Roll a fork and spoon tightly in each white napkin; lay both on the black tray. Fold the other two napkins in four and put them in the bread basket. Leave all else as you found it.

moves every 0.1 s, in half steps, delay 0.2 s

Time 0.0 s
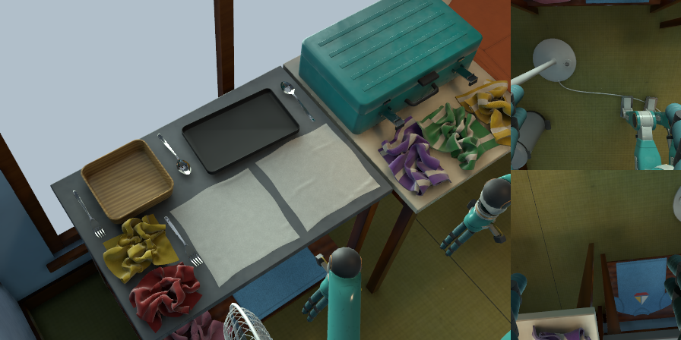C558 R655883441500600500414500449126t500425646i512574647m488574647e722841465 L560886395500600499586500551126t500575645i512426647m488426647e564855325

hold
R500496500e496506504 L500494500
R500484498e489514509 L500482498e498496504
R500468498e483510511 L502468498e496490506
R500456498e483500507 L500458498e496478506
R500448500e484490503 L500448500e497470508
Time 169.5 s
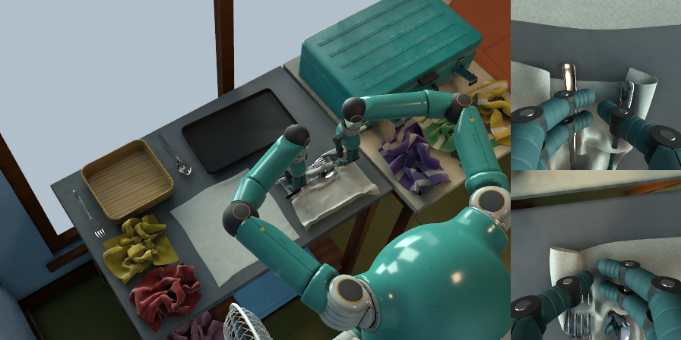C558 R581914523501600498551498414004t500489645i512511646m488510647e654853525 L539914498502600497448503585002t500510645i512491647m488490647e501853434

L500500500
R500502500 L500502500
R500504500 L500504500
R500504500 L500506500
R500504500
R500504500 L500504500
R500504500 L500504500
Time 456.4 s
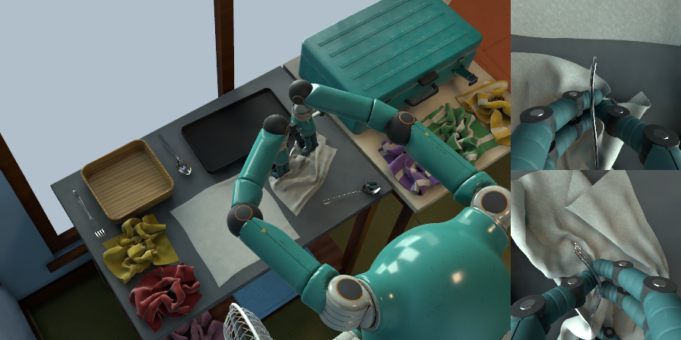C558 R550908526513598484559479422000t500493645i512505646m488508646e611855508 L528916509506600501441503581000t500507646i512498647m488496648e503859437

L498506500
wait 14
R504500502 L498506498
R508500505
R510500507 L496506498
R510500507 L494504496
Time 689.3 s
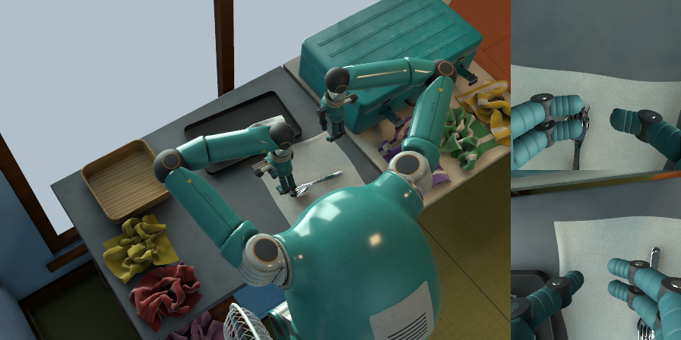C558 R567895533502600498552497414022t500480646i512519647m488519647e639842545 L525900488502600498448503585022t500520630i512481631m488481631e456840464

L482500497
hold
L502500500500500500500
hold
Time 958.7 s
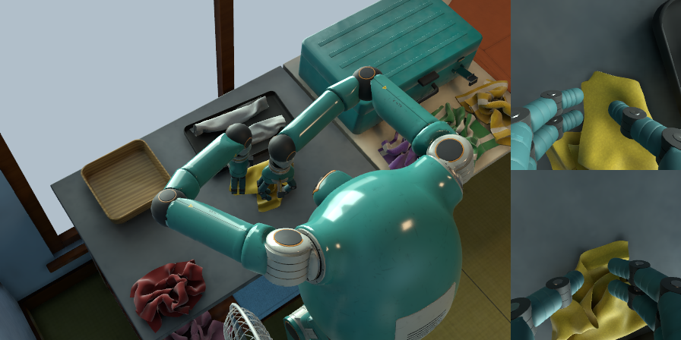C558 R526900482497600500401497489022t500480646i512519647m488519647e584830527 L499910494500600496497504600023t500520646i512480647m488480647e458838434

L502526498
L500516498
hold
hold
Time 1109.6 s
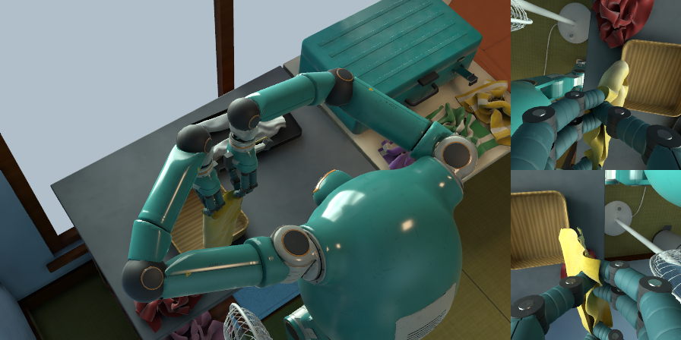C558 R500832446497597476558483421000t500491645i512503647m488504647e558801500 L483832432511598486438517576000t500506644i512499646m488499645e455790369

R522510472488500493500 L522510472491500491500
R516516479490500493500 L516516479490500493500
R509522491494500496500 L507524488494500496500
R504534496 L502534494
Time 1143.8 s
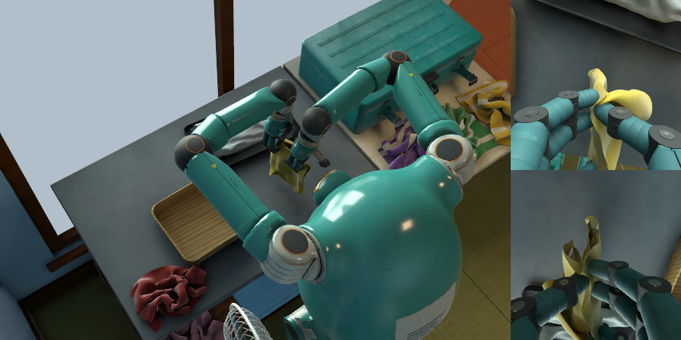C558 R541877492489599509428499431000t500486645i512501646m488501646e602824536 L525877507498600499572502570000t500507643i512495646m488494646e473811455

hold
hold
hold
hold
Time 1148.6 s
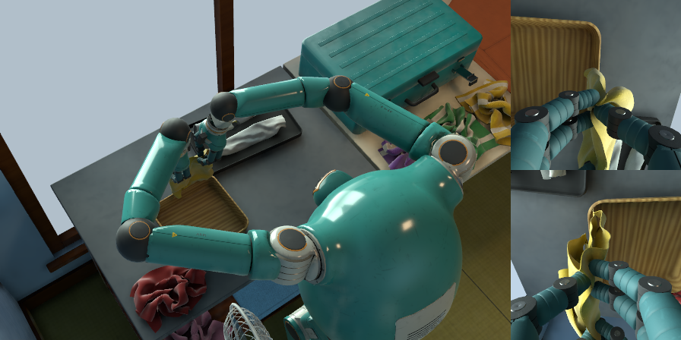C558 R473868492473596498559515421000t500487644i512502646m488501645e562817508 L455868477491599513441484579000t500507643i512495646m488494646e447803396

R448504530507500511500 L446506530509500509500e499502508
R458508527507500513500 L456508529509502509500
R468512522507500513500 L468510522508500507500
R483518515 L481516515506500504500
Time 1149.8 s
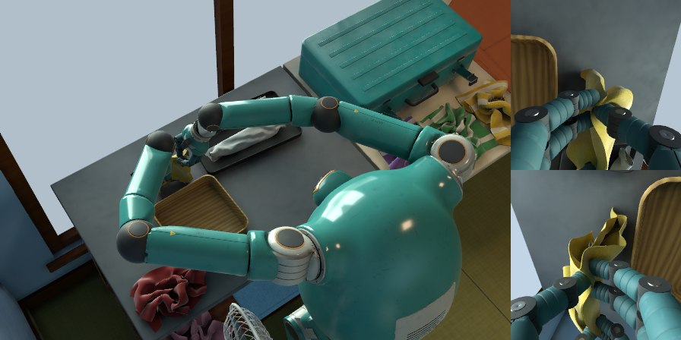C558 R459883500461592505558529424000t500487644i512502646m488501645e556826497 L441883485483596523442471576000t500507643i512495646m488494646e446810398

hold
hold
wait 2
R502480500e498480504 L500482500
R502460500498500498500e500470504 L502460500498500500500
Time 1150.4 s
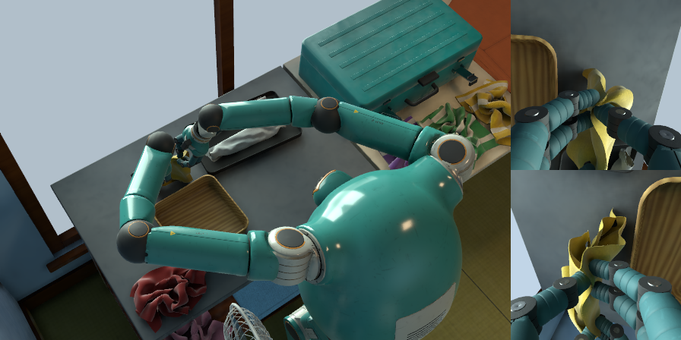C558 R459883500461592505558529424000t500487644i512502646m488501645e556826497 L441883485483596523442471576000t500507643i512495646m488494646e446810398

R506442500496500498500 L506442500498500498500
R510444499494500496500 L508442499496500498500
R512448501496500496500 L510450499494500498500
R516466499496500496500 L516466495494500496500
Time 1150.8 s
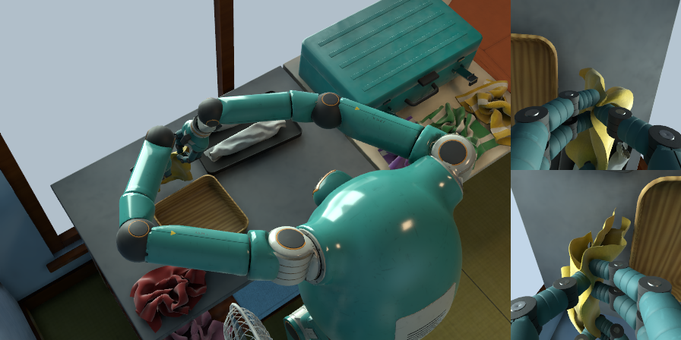C558 R459876500462593504558527423000t500487644i512502646m488501645e556821498 L442876485484596522442472577000t500507643i512495646m488494646e446808398

R525482492494500494500 L525482490494500496500
R535488489494500494500 L535492483492498495500e502486498
R548494482495500492500 L548496476492498493500
R556496476495500492500 L556496470492500493500
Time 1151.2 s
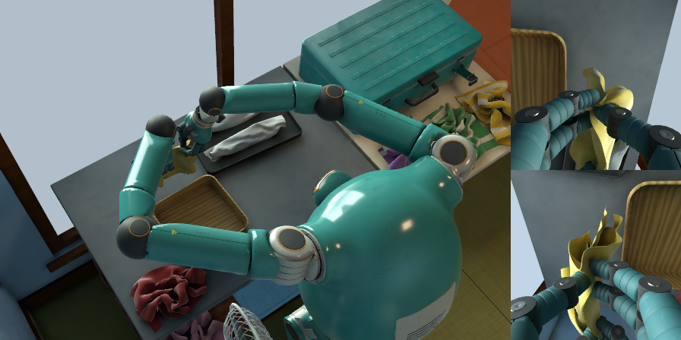C558 R463868499466594501559523422000t500487644i512502646m488501645e557817501 L445868484486597519441477578000t500507643i512495646m488494646e447805398

R562498473495500492500 L563498469492500495500
R562498473495502492500e533496539 L562498471492500495500
R558498478493502489500 L556498480492500493500
R552500482493504491500 L545500489492504493500
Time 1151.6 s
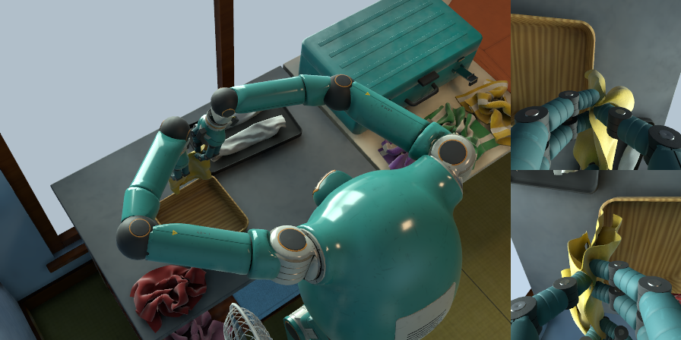C558 R474867494471596498560517422000t500487644i512502646m488501645e564818510 L457867478490599513440483578000t500507643i512495646m488494646e447802397

R545502485494512494500 L536502501494512496500
R539500487496518496500 L531500508496520498500
R535500489496522496500 L529500510496524500500
R535500489496524496500 L529502510496524500500
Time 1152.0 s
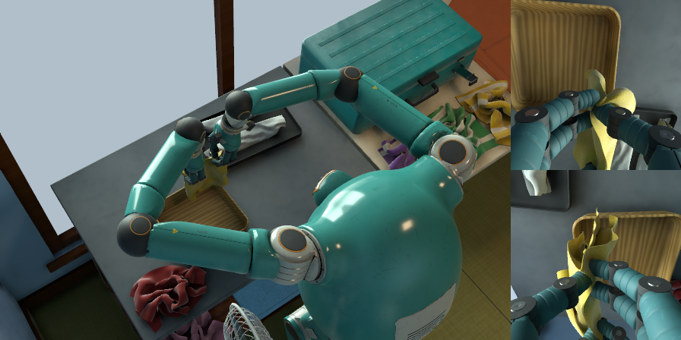C558 R486867490476597495557510418000t500487644i512502646m488501645e570817516 L467867475494599509443489581000t500507643i512495646m488494646e447802399

R535500491498524496500 L529500510498524500500
R533500491498524498500 L527500512498524500500
R531500490496524498500 L525500512498524500500
R531500492496524496500 L525500512498524500500
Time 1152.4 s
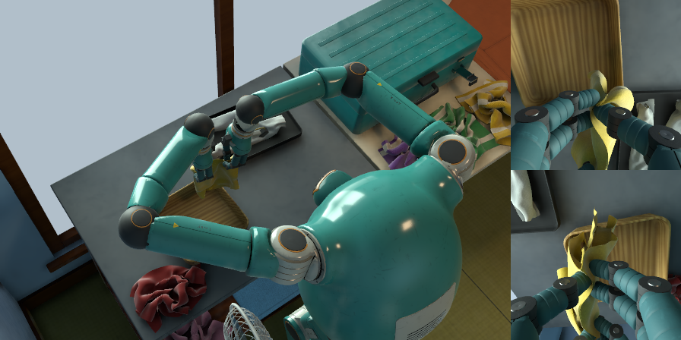C558 R493867487477597498542508410000t500487644i512502646m488501645e573817520 L473867477495600508458491590000t500507643i512495646m488494646e448803404

R531502492498524496500 L525500510496524500500
R529502492498524496500 L525502510496524500500
R529500492496524498500 L525502512498524500500
R527500492496522498500 L523500512498522500500
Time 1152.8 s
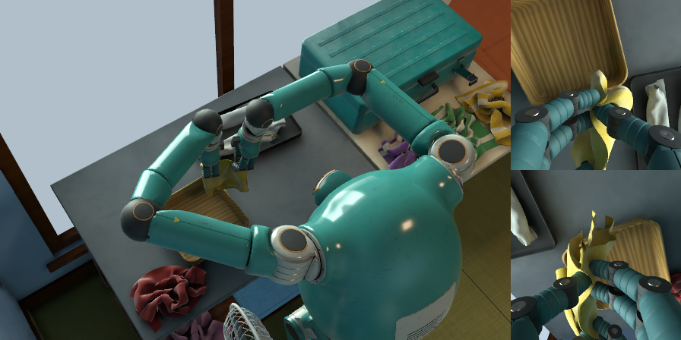C558 R500867486479598500525505403000t500487644i512502646m488501645e576817522 L479867480497600506475493597000t500507643i512495646m488494646e448803409

R516502495498514498500 L515500507498514500500
hold
R500500500
hold
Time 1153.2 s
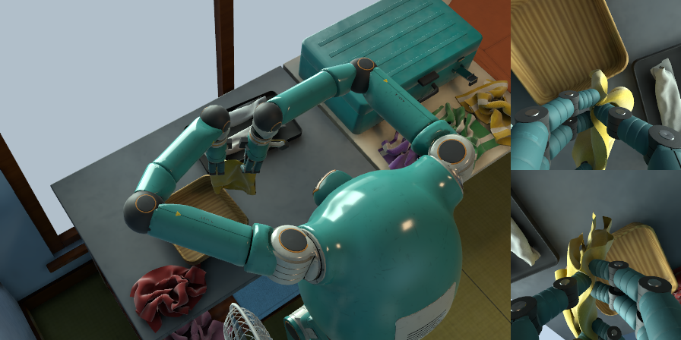C558 R505867484480598501510503401000t500487644i512502646m488501645e578818524 L484867482498600505490495599000t500507643i512495646m488494646e449804413

hold
hold
hold
R510500497500512500500 L510500505500510500500e503494508
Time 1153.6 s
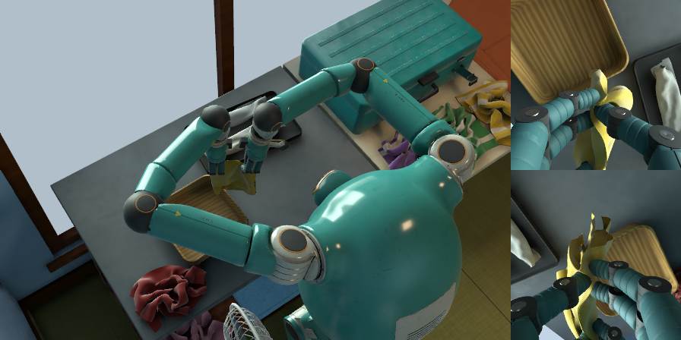C558 R505867484481598501510503401000t500487644i512502646m488501645e578818524 L484867482498600505490495599000t500507643i512495646m488494646e449804413

R520500496498522498500 L519502510498520500500
R526502496498524498500 L525500514498524500500
R526502496498524498500 L525502514496524500500
R524502496498524498500 L523500514498524500500
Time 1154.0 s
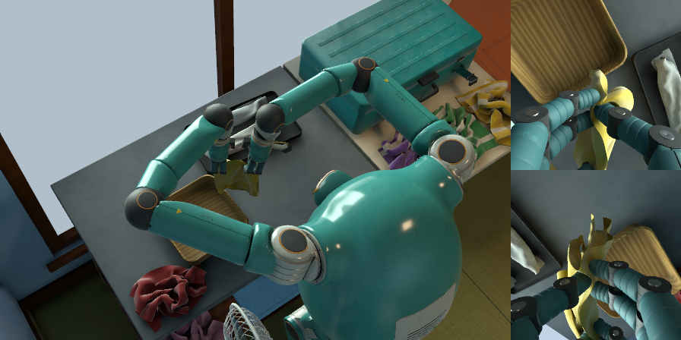C558 R508867484482598503500503400000t500487644i512502646m488501645e579818524 L486868483498600504500496600000t500507643i512495646m488494646e450804415

R522500496496524496500e506494504 L523502512498524500500
R520502496496524496500 L523502512498524500500
R520502498498524498500 L523502514496524500500
R520502498498524498500 L525502514496524500500
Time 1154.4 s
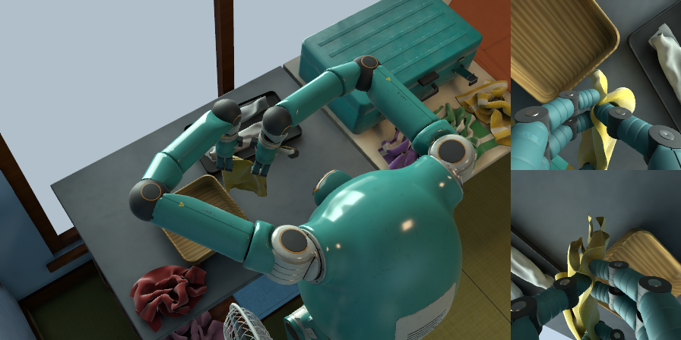C558 R513868483484599504482501402000t500488644i512502646m488501645e580817525 L492868486499600503518498598000t500507643i512495646m488494646e451804421

R520500500498526498500 L527502514498526500500
R518502499498526498500 L525502514500524500500
R518504499498524498500 L525502514500524500500
R518506499498524498500 L525506514498524500500
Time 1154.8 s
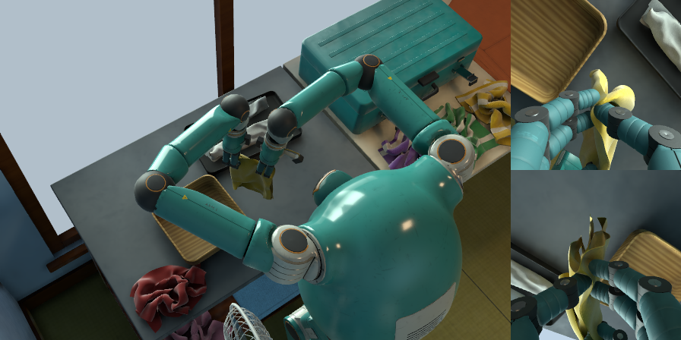C558 R518868482486599505464500407000t500488644i512502646m488501645e582817526 L497868489500600501536499593000t500507643i512495646m488494646e453806427

R516508499500524500500 L525508514498524500500
R516512499500524500500 L525512514500524500500
R516516499500524500500 L525514516502524500500
R514518499500524500500 L525518516500526500500
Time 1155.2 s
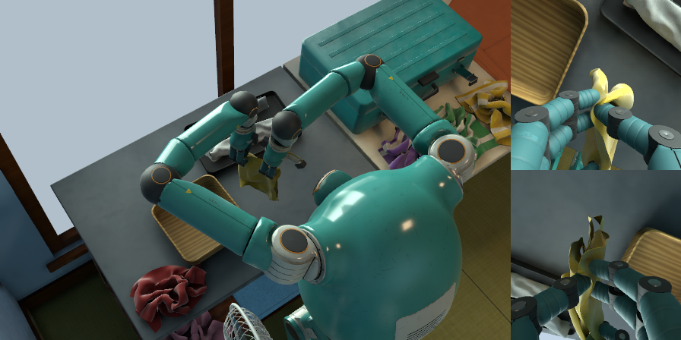C558 R521869482488599507450500413000t500488644i512502646m488501645e583818527 L502870491500600500550500587000t500507643i512495646m488494646e456807432

R514518499500524500500 L527520514500526500500
R514520499500524500500 L527522514500524500500
R512522501500526500500 L525522514500524500500
R512522501500526498500 L525522514500524500500
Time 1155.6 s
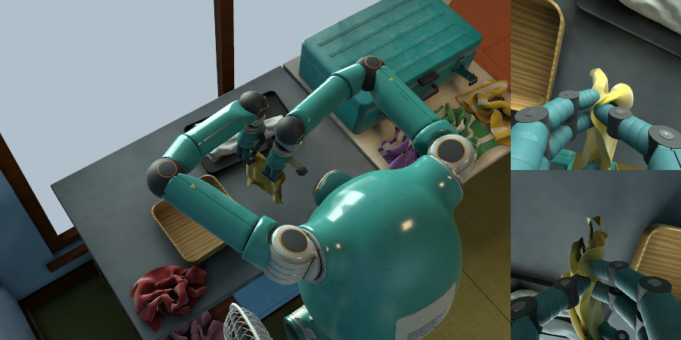C558 R524873482489599509434500425000t500488644i512502646m488501645e584820528 L508874495500600500567500574000t500506643i512495646m488494646e458809438

R510522501500524500500 L525522516500524500500
R508518501500518500500 L521518514500520500500e515506519
R506514500500514500500 L515514509500514500500e509502513
L508506505
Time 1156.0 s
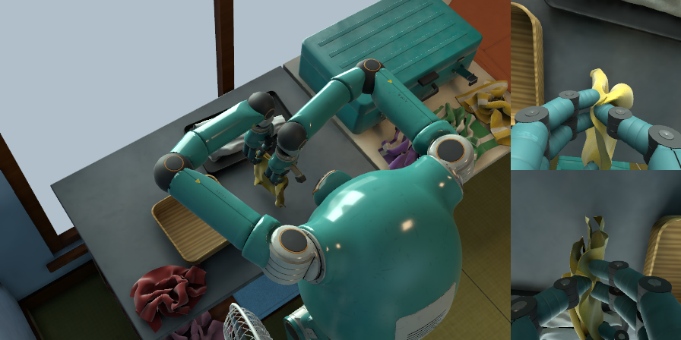C558 R527878482491599511421500439000t500488644i512502646m488501645e584823528 L513878498500600500579500561000t500506643i512495646m488494646e462813443

hold
hold
hold
hold
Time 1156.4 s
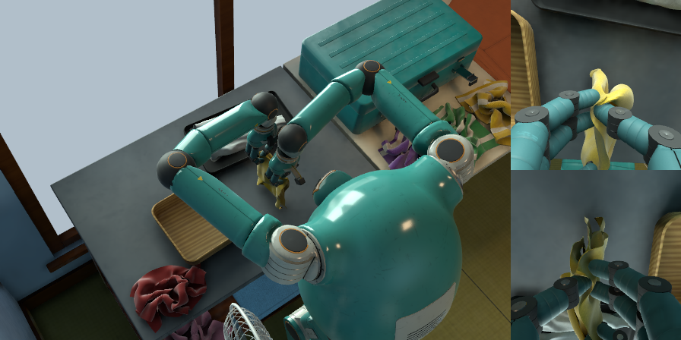C558 R527879482492599511418500442000t500488644i512502646m488501645e585825528 L515880499500600500581500558000t500506643i512495646m488494646e463813445

hold
hold
R506506504500502500500 L506506504500502500500
R513514509 L513512509
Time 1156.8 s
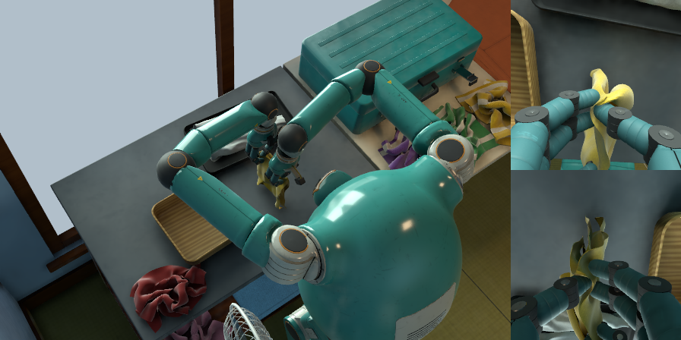C558 R527879482492599511419500442000t500488644i512502646m488501645e585825528 L515880499500600500581500558000t500506643i512495646m488494646e463813445

R519520512500502500500 L521518512500502500500
R523520514500502500500 L525518516500502500500
R527518516 L529518516
R529516516 L531516518502502500500
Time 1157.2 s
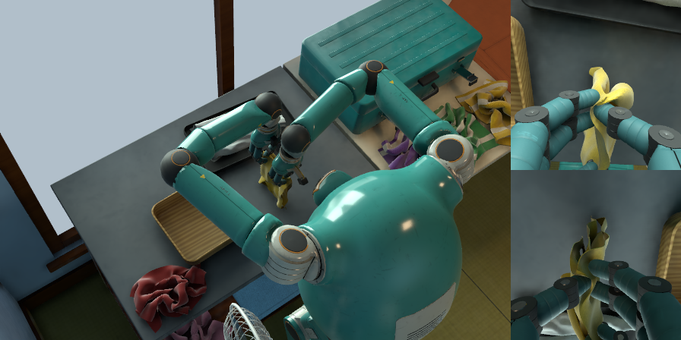C558 R530882484492599511418500443000t500488644i512502646m488501645e587826529 L518882501500600500582500557000t500506643i512495646m488494646e465814448

R531514518 L531514518
R535512521 L533510521
R534508523 L534508523
R536508523 L536508523
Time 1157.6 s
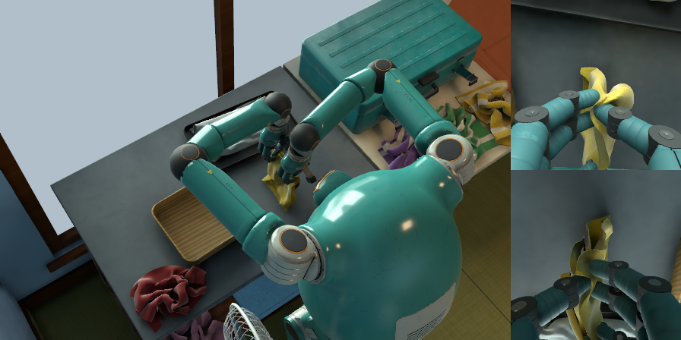C558 R537886488492599511418500443000t500488644i512502646m488501645e594828532 L525886505500600500583500556000t500506643i512495646m488494646e470817453

R536508523 L536508521
R535508521 L536508521
R533508521 L533508521
R531510518 L529510518
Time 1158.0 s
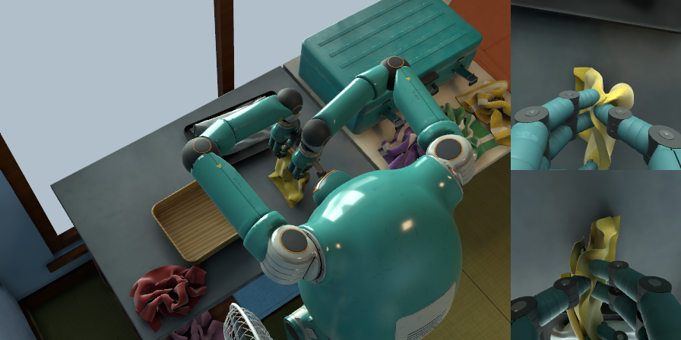C558 R545888493492599512417500444000t500488644i512502646m488501645e603829535 L532887509500600500583500556000t500506643i512495646m488494646e476818459

R527512516 L525512516
R521514514 L521514512
R515520511 L515520509
R512526505 L512526507
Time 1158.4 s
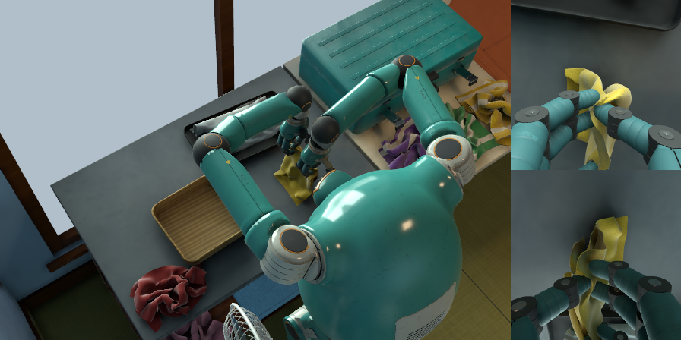C558 R551890497492599511417500443000t500488644i512502646m488501645e611830537 L538890513500600500583500556000t500506643i512495646m488494646e482820463

R508526503500502500500 L508526505
R504520502 L504522502
R500512502
L500504500
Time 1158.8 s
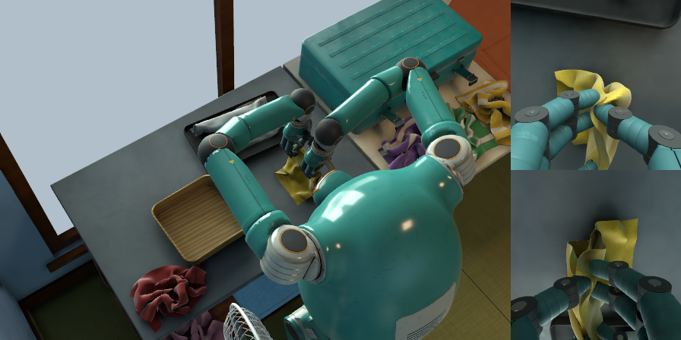C558 R553895498492599511417500444000t500488644i512502646m488501645e615832538 L541895514500600500583500556000t500506643i512495646m488494646e485823465

R500500500
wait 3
R494494496 L496494498
R488490493e484488499 L490490495498500500500
R483490489 L483490491
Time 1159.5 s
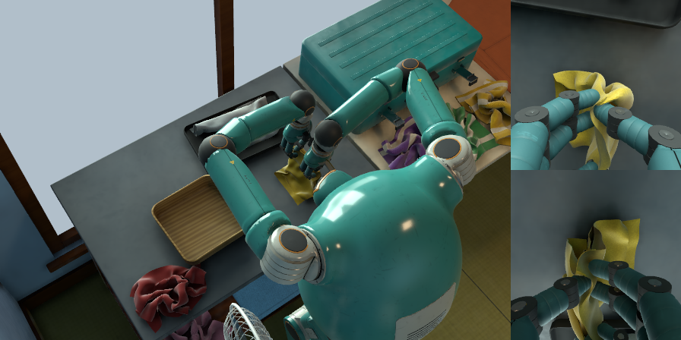C558 R553896498492599511417500444000t500488644i512502646m488501645e615833538 L541896514500600501583500556000t500506643i512495646m488494646e486824465

R481496486 L479494488
R477502484500498500500 L477502486
R475506486 L475506486
R475508484 L475508484
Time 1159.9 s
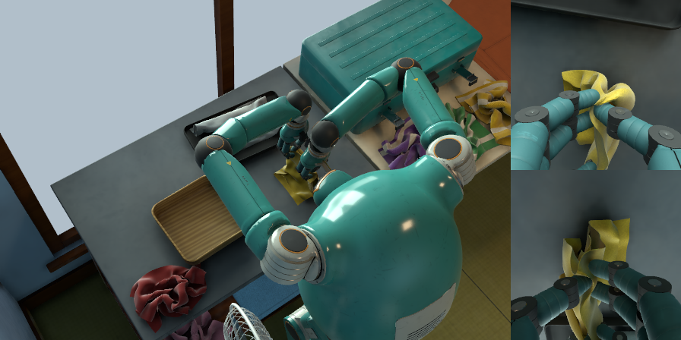C558 R550894496492599511417500444000t500488644i512502646m488501645e611832537 L538894513500600500583500556000t500506643i512495646m488494646e483823463

R475510484 L475510484
R479512486 L479512488
R483514491 L481516490
R487520491 L485520491
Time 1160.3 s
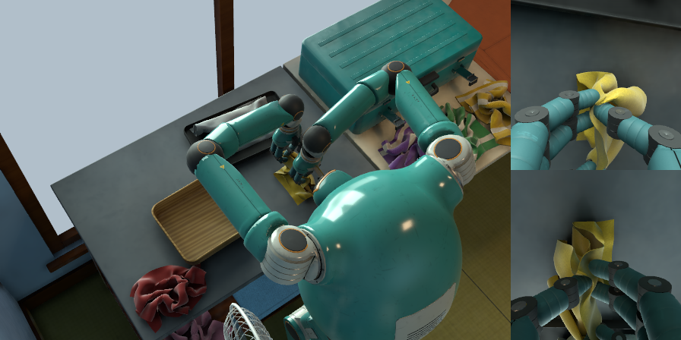C558 R544896493492599511418500443000t500488644i512502646m488501645e604834535 L532896509500600500583500556000t500506643i512495646m488494646e478823460

R487526491 L487524491
R488528493 L488528493
R490526495 L490528495
R494528496 L494528498
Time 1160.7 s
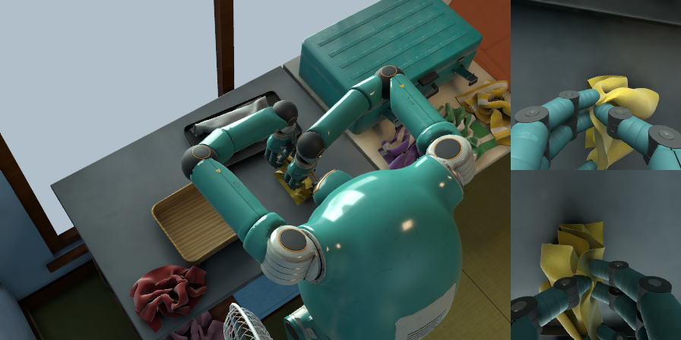C558 R541900491492599511418500443000t500488644i512502646m488501645e601837533 L529900507500600500583500556000t500506643i512495646m488494646e475825457

R496528496 L496528498
R498522498 L498524498
R498516500 L498516500
L498508500
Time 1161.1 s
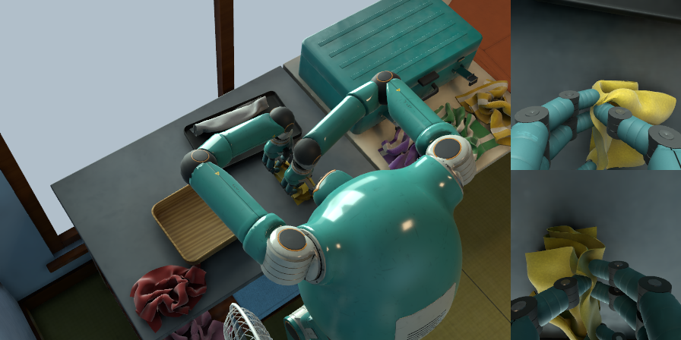C558 R540906490492599511418500443000t500488644i512502646m488501645e599841532 L528906506500600500583500556000t500506643i512495646m488494646e475829456

hold
L500500500
hold
hold
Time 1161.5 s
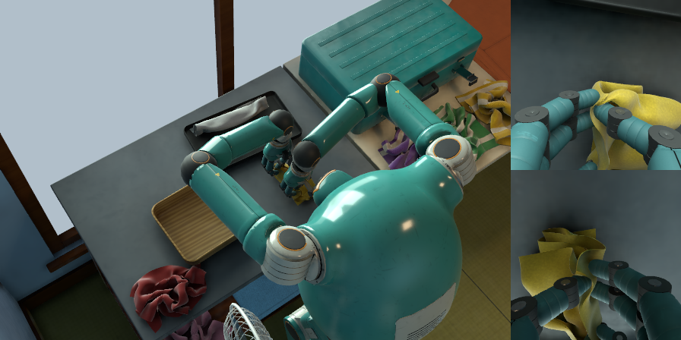C558 R539908490492599511418500443000t500488644i512502646m488501645e599842531 L527908506500600500583500556000t500506643i512495646m488494646e475830456

R506496504 L506496504
R513490507 L513490507
R519488512500502500500 L519488512
R523490514 L523490514
R525494516 L525494516
R527498516 L525498516
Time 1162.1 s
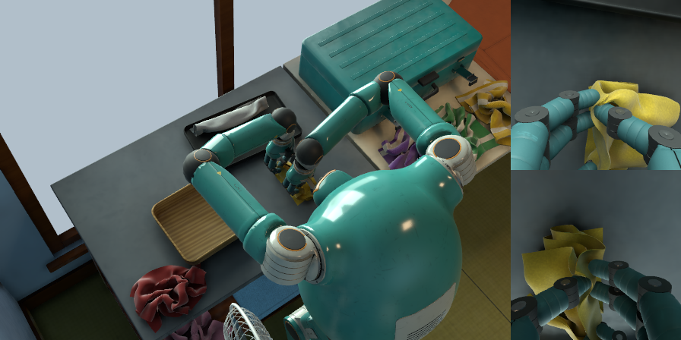C558 R542907491492599512417500444000t500488644i512502646m488501645e602841532 L530907508500600500583500556000t500506643i512495646m488494646e477830458

R523500514 L523500514
R515500509 L515500509
R508500505 L508500505
L502500502
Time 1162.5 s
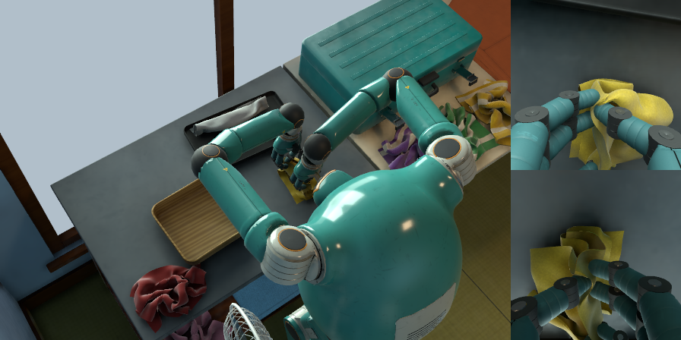C558 R547906494492599511417500444000t500488644i512502646m488501645e608839535 L535906511500600500583500556000t500506643i512495646m488494646e481830461

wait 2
Rt500520490i500484491m500487492 Lt500483490i500516491m500515492
Rt500509496i500497497m500500498 Lt500495497i500503497m500503497
Rt500495501i500513500m500514501 Lt500510501i500489500m500490500
Rt500490502i500518501m500519502 Lt500515502i500485500m500486501
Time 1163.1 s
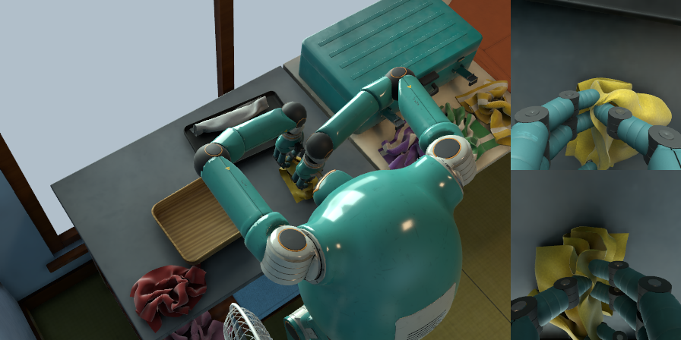C558 R548906495492599511417500444000t500488644i512502646m488501645e609839535 L536906512500600500583500556000t500507643i512495646m488494646e482830462

Rt500487502i500519500m500520501 Lt500517503i500484501m500484502
Rt500492502i500512501m500511501 Lt500510502i500490501m500491501
Rt500497500i500504500m500504500 Lt500503501i500496501
hold
